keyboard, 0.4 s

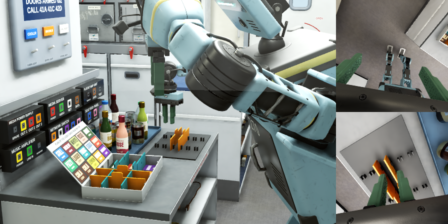R 2 509 1868, 1 100 -1, -87 1 50, 20. L -26 204 1058, 0 100 0, -9 0 100, 110. Base. Camera 639, 0 25 97, 100 0 0

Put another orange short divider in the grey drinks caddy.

R> d27 f4 w61 q12
